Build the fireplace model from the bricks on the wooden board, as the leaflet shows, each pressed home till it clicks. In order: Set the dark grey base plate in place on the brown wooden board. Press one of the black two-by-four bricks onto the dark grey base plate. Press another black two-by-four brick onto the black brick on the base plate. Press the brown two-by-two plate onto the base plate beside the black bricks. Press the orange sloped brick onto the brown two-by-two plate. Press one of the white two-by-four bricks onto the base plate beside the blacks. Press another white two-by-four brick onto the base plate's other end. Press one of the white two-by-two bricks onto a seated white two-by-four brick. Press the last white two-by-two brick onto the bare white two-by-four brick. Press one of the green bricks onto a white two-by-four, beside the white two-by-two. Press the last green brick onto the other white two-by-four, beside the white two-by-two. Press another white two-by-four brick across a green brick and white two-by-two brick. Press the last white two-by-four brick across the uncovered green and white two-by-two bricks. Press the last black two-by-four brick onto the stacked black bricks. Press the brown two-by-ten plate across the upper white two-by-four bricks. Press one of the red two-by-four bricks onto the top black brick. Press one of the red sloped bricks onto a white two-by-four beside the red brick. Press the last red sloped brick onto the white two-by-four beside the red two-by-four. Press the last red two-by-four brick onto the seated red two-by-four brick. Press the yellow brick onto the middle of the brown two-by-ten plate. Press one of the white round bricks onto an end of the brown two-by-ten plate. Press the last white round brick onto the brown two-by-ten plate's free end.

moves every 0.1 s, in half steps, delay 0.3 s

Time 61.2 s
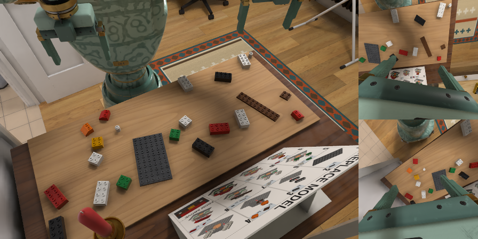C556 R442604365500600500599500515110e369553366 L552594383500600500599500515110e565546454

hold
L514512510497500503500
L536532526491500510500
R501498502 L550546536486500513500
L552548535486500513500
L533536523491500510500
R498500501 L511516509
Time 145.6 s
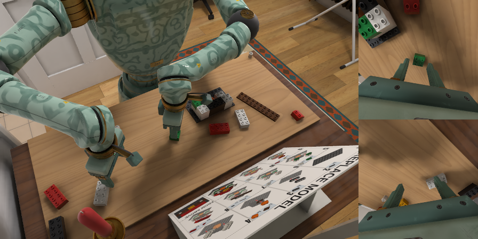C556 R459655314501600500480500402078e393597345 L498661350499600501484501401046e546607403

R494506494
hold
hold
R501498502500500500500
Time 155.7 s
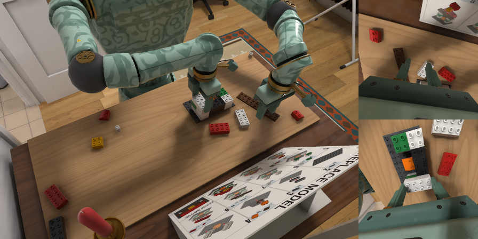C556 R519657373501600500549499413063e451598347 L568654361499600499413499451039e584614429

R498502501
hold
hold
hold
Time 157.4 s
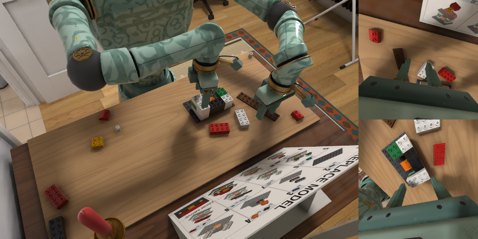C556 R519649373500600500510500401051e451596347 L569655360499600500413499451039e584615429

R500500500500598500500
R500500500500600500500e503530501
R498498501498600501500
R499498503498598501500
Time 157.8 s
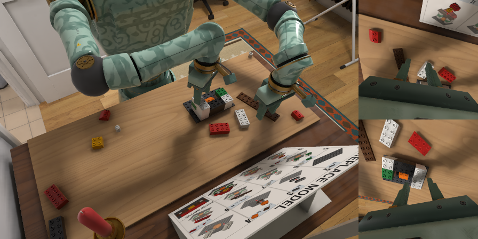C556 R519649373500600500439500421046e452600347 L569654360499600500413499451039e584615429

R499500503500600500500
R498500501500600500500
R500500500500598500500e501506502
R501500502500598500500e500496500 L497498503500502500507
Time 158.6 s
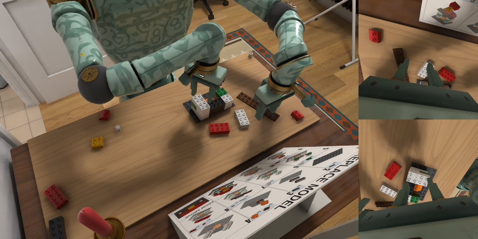C556 R519649373500600500419500558046e453608348 L568654361499600500412499452046e584615429

R432472430500540500500 L451534519503528501500
R426484426500536500500 L468530513500526500500
R424492427501536502500 L486516507500516500500
R424498427499536503500
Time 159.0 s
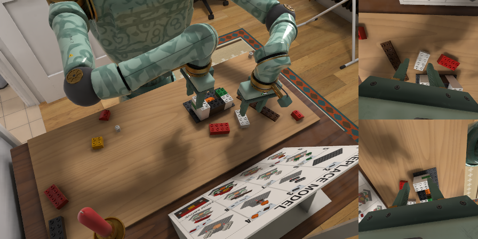C556 R511644365500600501458500591046e446607345 L557658365499600500404499472046e584618430

R424502425498536501500
R424504425500536500500 L500500500
R424506425501536502500
R424506425499538503500
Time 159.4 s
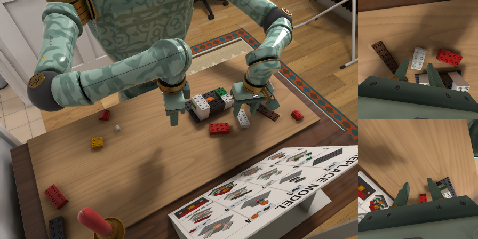C556 R495643348500600500485500599046e427607341 L554661367499600500402499481046e583621431

R425506424498538501500
R425510424500536500500
R424512425501536502500
R424512427498538501500
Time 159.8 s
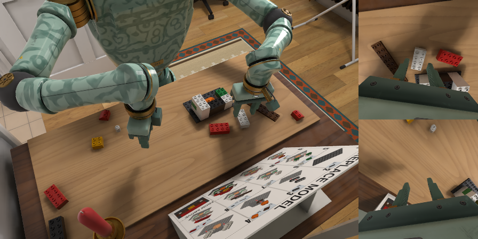C556 R478645331500600501514499599046e410607341 L554661366499600500402499481046e583621431

R426512426498538501500
R424514427498536501500
R426518426498536501500
R426518426498538501500
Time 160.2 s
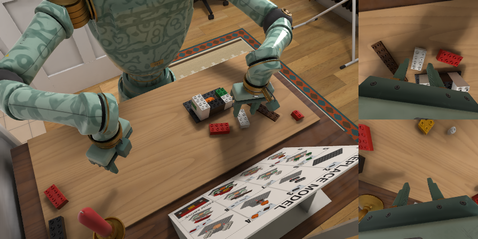C556 R461647314501600501541499591046e398608344 L554661366499600500402499481046e583621431

R426520426498538501500
R427522428500536500500
R429526427500536500500
R432530430499536503500
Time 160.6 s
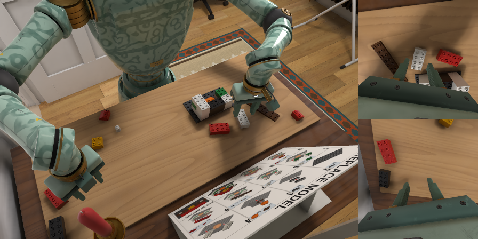C556 R447651299501600501563499578046e392609346 L554661366499600500402499481046e583621431

R445530443499536503500
R461526460498534501500
R480514479496522501500
hold
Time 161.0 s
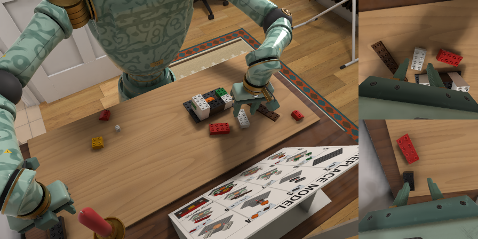C556 R429658282501600501584499554046e394610345 L554661366499600500402499481046e583621431

hold
R502498499500500500500
R500500500
hold
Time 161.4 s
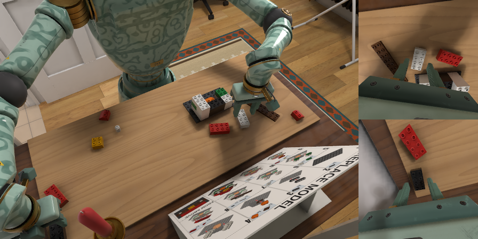C556 R425661278501600500591499543046e397611344 L554661366499600500402499481046e583621431

R501498502 L499502503
L498518501
L500534500
L500534500498500501500
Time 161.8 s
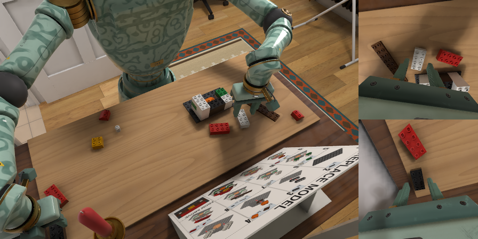C556 R425661278501600500591499542046e397611344 L554661366499600500402499481046e583621431

L501522502
hold
hold
L498500501
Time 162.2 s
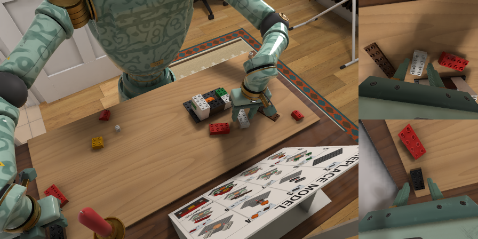C556 R425661278501600500591499542046e397611344 L554668366499600500402499481046e582625431

L498500501500500500460
L500500500500500500460
L500498500500500500460
hold
L499482503
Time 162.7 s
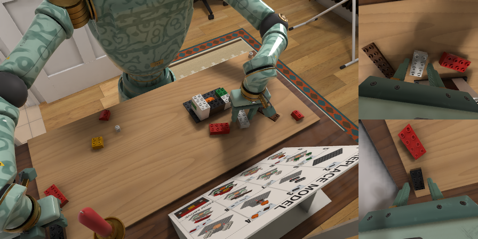C556 R425661278501600500591499542046e397611344 L554668366499600500402499481041e582626432

L498454505
L490432514500494500500
L478420529500482500500
L467426545500474500500
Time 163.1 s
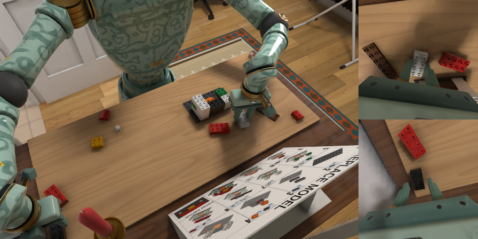C556 R425661278501600500591499542046e397611344 L554667366499600500402499481030e582625432

L456446562502472499500
L451476567503472501500
L452508563501472502500
L465526546501478502500
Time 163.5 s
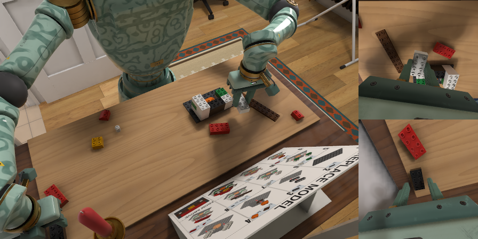C556 R425661278501600500591499542046e397611344 L550651372499600499405499470030e587613432

L484530522
L496522506
hold
hold
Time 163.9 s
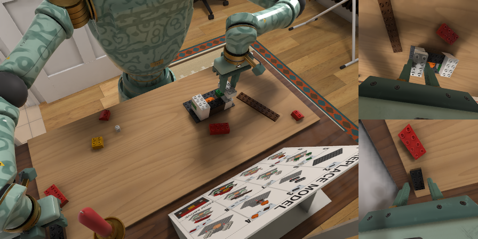C556 R425661278501600500591499542046e397611344 L540651385499600499412499452030e590609436

hold
R498510501497502499500 L500506500500498500500e497512499
R497520499497504499500 L502512499
R499522498 L500512500
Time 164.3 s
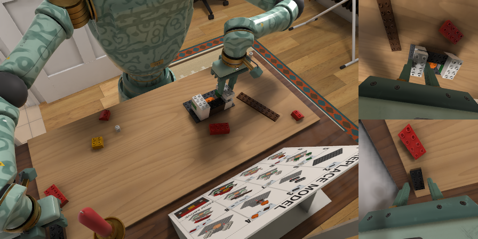C556 R425661278501600500591499542046e397611344 L540654385499600500413499451030e590611436

R500520500 L500510500
R501520502 L501518502
R501516502 L501530502
R500510500 L501532502
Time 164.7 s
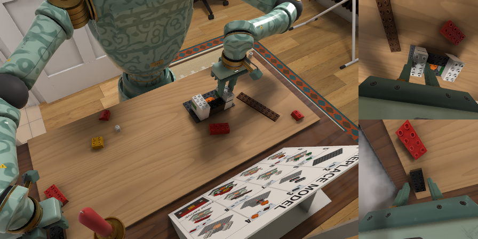C556 R425664277501600499591499541046e397613345 L540656385499600500413499450030e589613437

L501524502
L501514502
L499504503
R502498499 L499502503
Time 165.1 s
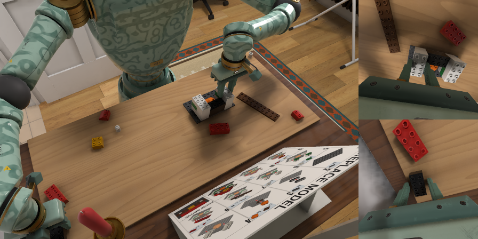C556 R425668278501600499591499541046e397614345 L540657385499600499413499450030e589614437

hold
hold
hold
R500500500500500500460 L499502503502500499510
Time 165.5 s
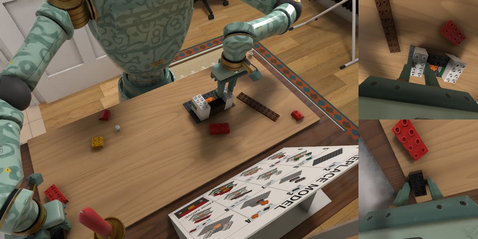C556 R425668277501600499591499541046e397615345 L540657385499600499413499450030e590614437

R500500500500500500460 L499502503502500499509
R501498502498500501465
hold
R498494501 L501496502
R498476501 L500476500
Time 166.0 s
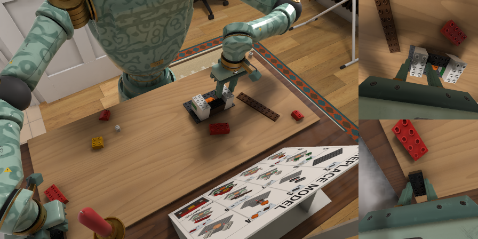C556 R425668277501600499591499541030e397615345 L540658385499600499413499450040e589614437

R499458503 L501456496
R499452503 L506450475
R498458501 L513460451
R500476500 L515488440
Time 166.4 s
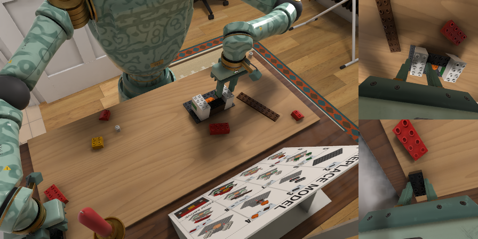C556 R425666277501600499591500541030e396614345 L540656385499600500413499450039e589612436

R500492500 L513514440
L511530458
L506536479500500500500
L502522493
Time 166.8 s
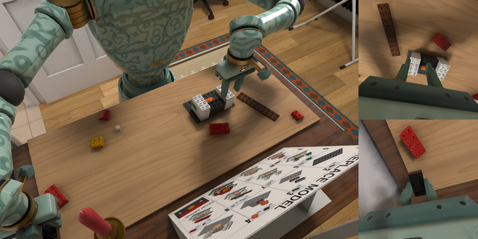C556 R425658277501600498591500541030e396610345 L542648378499600500413499450039e587607431

hold
L498500501
hold
L501500502 B500501500
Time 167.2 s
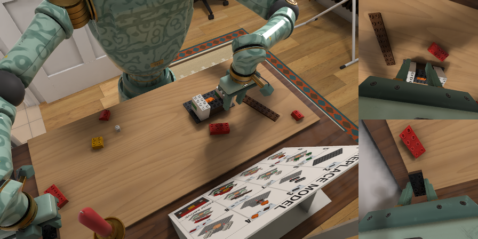C556 R425657277501600499591500541030e396609344 L544654370499600501413499450039e584612428

B500508500
R501498502 B500522499
B499537499
B499547499
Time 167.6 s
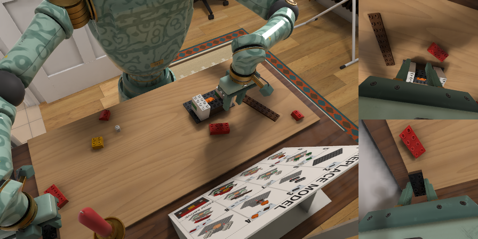C556 R425658277501600499591500541030e396609345 L544654370499600500413499450039e584612428

B499553499
B499558497
B499554498
B499544501
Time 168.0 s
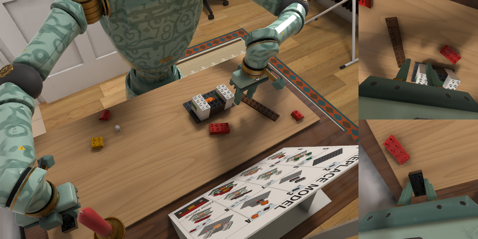C556 R436657284502600498591499541030e408609351 L554653377500600500413500450039e596612436

B500529500
B500512499
R503506497502500499500
hold
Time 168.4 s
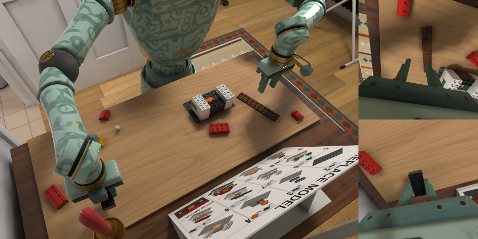C556 R457656297500600498591501541030e429609363 L576654389499600500413499451039e617614449

R502502499
hold
hold
hold
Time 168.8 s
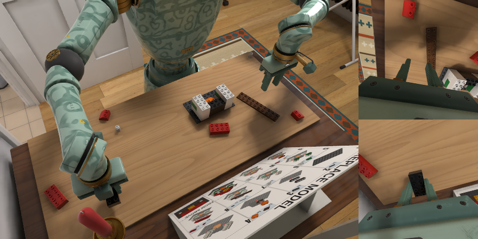C556 R458657298501600499592499540030e432609365 L578654390499600500413499451039e620614450

hold
hold
R518490515500484500500 L504504501
R534478533500470500500
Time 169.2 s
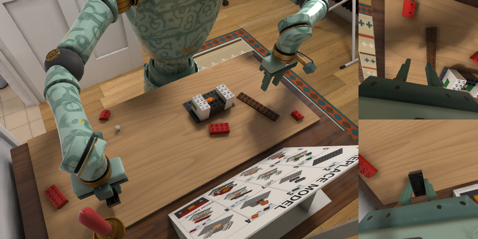C556 R458657298501600499592499540030e432609365 L578654390499600500413499451039e620614450

R548472547500464500500
R557476556502464499500
R561480560503464501500
R562482559503464501500
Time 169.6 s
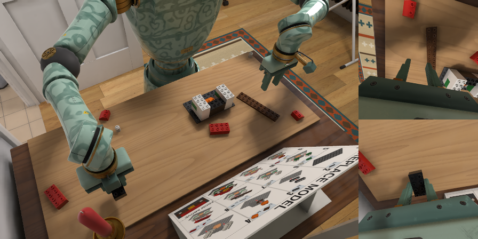C556 R463653303501600498585500553030e430608365 L578654390499600500413499451039e620614450

R562486559502464499500
R563488561504464499500
R563488561504464499500
R563490561502464499500
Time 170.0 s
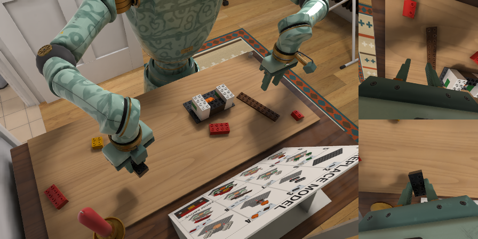C556 R475648317501600498567501575030e427607366 L578654390499600500413499451039e620614450

R562492559500464500500
R562492559502464499500
R562494559503464501500
R562494559503464501500
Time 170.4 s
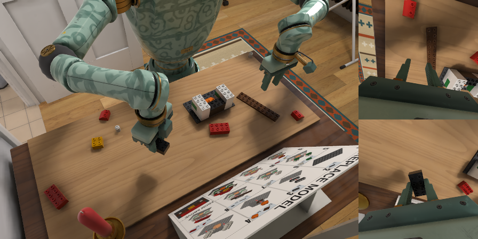C556 R488646330501600499544500590030e430607365 L578654390499600500413499451039e620614450

R562496559502464499500
R563498561502464499500
R563498561502464499500
R562500559502464499500
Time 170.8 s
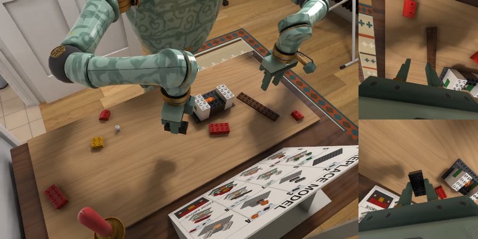C556 R501643344501600500517500599030e437606363 L578654390499600500413499451039e620614450

R562502559500464500500
R562504559500464500500
R562508559502464499500
R562512557502464499500
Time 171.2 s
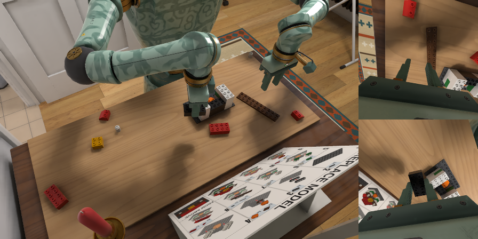C556 R513643356501600501492499600030e447605361 L578654390499600500413499451039e620614450

R556520553501464497500
R547526543501468497500
R529528524500480500500
R513526506
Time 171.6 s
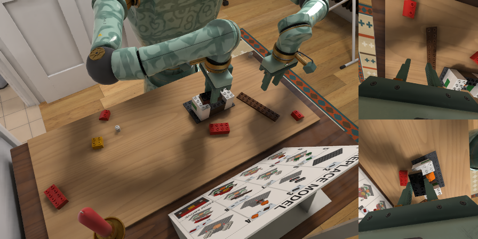C556 R527644371500600501462499592030e460606361 L578654390499600500413499451039e620614450

R504518499
hold
hold
hold
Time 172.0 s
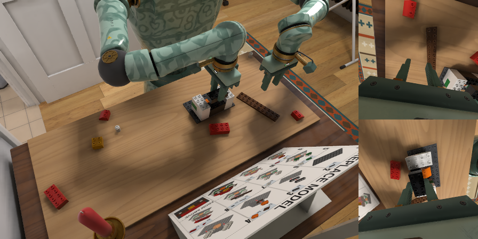C556 R532650376500600501451500587030e466608362 L578654390499600500413499451039e620614450

hold
hold
R507504496
R509506495
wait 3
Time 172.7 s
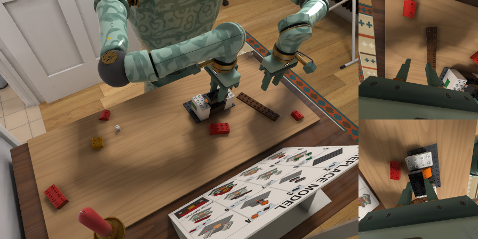C556 R532650376501600501451500587030e466609362 L578654390499600500413499451039e620614450

R501502497495500510500
R499502496491498518500
R501504497494498513500
hold
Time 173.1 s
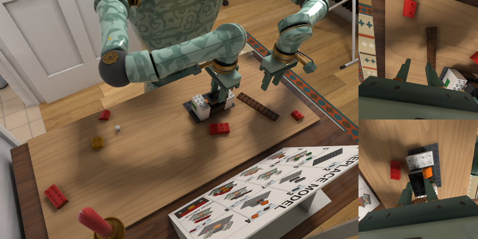C556 R532650375500600500451500587030e466609362 L578654390499600500413499451039e620614450

R503510497 L501504497
R504514499
R506512500
R509506501
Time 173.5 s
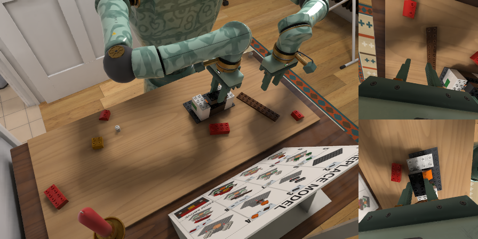C556 R531651375492600496450499587030e470606363 L578654390499600500413499451039e620614450

R506506500506500492500
R504510499509500484500
R501516497508500487500
R503518497
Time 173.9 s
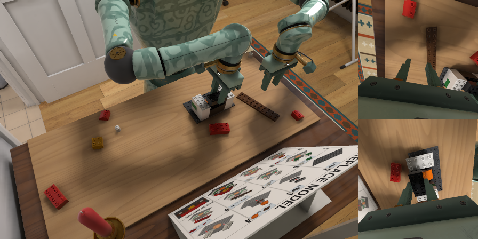C556 R532652375492600496450499587030e470607363 L578654390499600500413499451039e620614450

R506512498
hold
hold
R504506499
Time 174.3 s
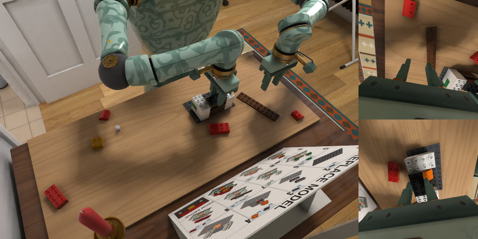C556 R532655375501600501450499587030e465612363 L578654390499600500413499451039e620614450

R504510499
R504510499
R503510497
R504522499
R504532499
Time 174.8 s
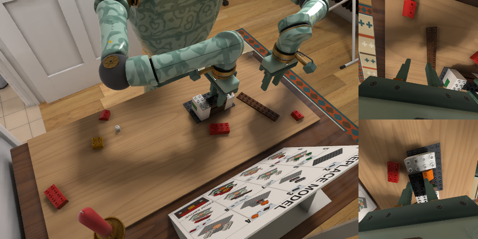C556 R532656375501600501450499587030e466612363 L578654390499600500413499451039e620614450

R504534499
R504526499
R504518499
R502508499
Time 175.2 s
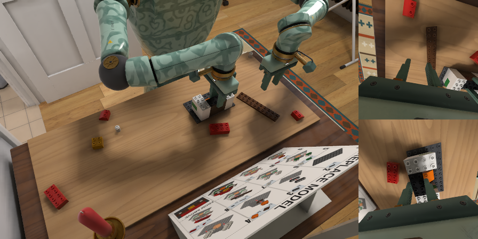C556 R532657375501600501450500587030e465613363 L578654390499600500413499451039e620614450

R502506499
hold
hold
hold
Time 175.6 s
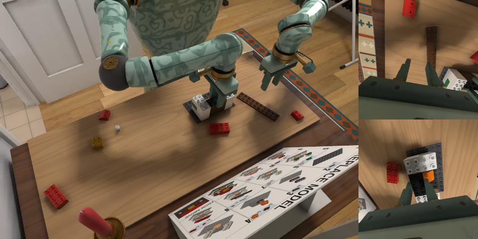C556 R532657375501600501450500587030e465613363 L578654390499600500413499451039e620614450

R504502499500500500500
hold
hold
hold
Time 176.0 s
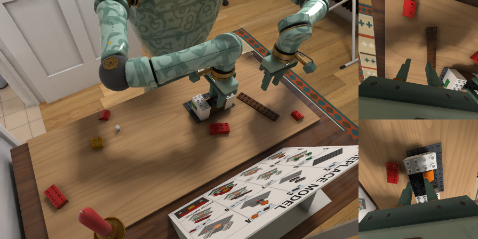C556 R532657375501600501450500587030e465613363 L578654390499600500413499451039e620614450

R504502499500500500510
R504502499500500500509
L503504497500500500490
R504480499501500502500 L504510494500490500500
R502452495 L507516489500478500500
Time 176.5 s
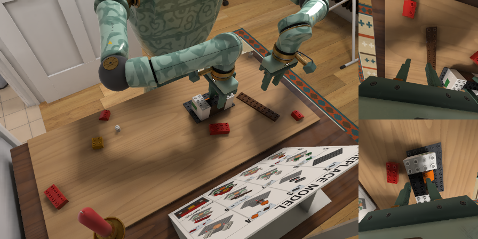C556 R532657375501600500450500587040e465613363 L578654390499600500413499451039e620614450

R481446481503510501500 L510524486498474501500
R452456464501520502507 L509532484499472503500
R430472450500526500500 L506532487501472502500
R422486444500526500500 L506526492500472500500
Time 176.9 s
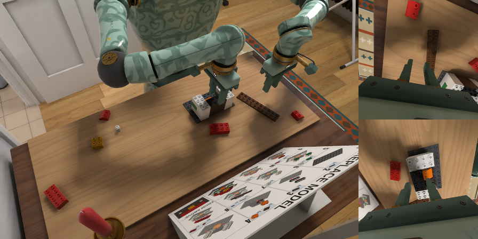C556 R531650375501600501451500587039e466610362 L578656389499600500419500442029e619614450

R419496443501526502500 L504516494498482501500
R419500443501528502500 L503508497
R419504441501528502500
R417508442499526503500 L502504499500500500500
